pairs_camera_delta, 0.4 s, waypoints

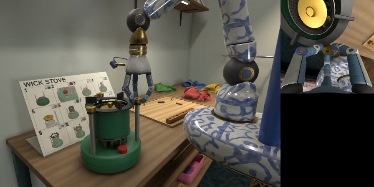R -11 17 607, -2 97 24, 75 -15 65, 25, tips 0 -20 146, 18 10 146, -18 10 146. Base. Camera 394, 1 -97 -25

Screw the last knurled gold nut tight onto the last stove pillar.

position x=+0 y=+0 z=+0 rotation rx=+0.9 ry=-51.9 rz=-13.1 grip=+5 thumb thumb_x=+0 thumb_y=-3 thumb_z=+0 index index_x=+1 index_y=+0 index_z=+0 middle middle_x=-1 middle_y=+1 middle_z=+0 | base forward=+0 left=+0 turn_left=+0.0
